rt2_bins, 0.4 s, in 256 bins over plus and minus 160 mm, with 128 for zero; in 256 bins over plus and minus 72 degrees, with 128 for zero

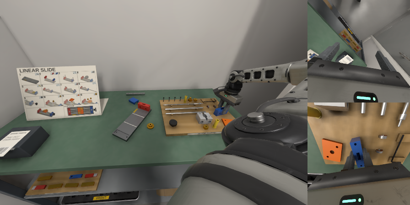R 171 -677 47, 0 0 -100, 91 -42 0, 24. L 420 262 301, 0 0 -100, 0 100 0, 110. Base. Head -43 36. Camera 104 -60 445, 59 -55 -59, -68 -73 0

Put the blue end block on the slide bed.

0 135 133 142 128 128 126 255 128 128 128 128 128 128 0 128 128 128 128 128
